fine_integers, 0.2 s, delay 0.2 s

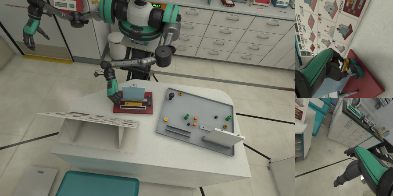R 400 -519 222, -1 0 -100, 98 -20 -1, 96, tips 15 -12 123, 21 106 124, 4 106 125, -13 107 122, -28 104 102. L 540 33 56, -2 56 -83, -100 -9 -4, 13, tips 8 -28 124, 15 -68 126, 6 -44 74, -10 -41 66, -21 -39 59. Base. Camera 1013 276 868, -55 -8 -83, -26 96 8
40006,-51921,22197,-24274,-19879,180,9600,1498,-1206,12306,2109,10566,12423,397,10634,12532,-1252,10669,12162,-2813,10436,10222,54028,3292,5551,-19693,17824,5653,1265,764,-2824,12360,1500,-6803,12551,601,-4375,7397,-1006,-4069,6559,-2135,-3944,5930,0,0,0

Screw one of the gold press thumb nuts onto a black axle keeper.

39909,-52106,22152,-24276,-19874,158,9600,1492,-1200,12307,2112,10562,12425,393,10631,12533,-1256,10666,12164,-2816,10434,10224,54468,1481,5579,-19660,17823,5732,1276,1498,-2752,12467,1560,-6566,12474,591,-4365,7395,-1011,-4065,6485,-2109,-3946,5934,0,0,0
